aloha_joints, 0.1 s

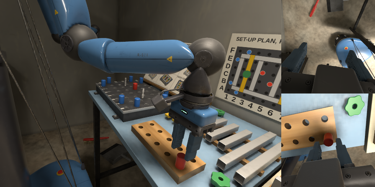R joints 58 13 84 0 -97 -55, 314 -585 81, 0 0 -100, -5 -100 0, 36. L joints 35 13 94 0 -107 -35, 433 464 132, 0 0 -100, 0 -100 0, 94. Torso joints 832. Base. Camera 35 -772 331, 54 77 -34, 83 -55 9
[0.613, 0.225, 1.635, 0.000, -1.859, -0.613, 1.00, 1.005, 0.226, 1.472, -0.001, -1.699, -0.951, 0.38, 0.832, 0.000, 0.000, 0.000]

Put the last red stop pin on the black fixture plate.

[0.614, 0.225, 1.634, 0.000, -1.859, -0.613, 1.00, 1.005, 0.229, 1.389, -0.001, -1.618, -0.951, 0.38, 0.832, 0.000, 0.000, 0.000]
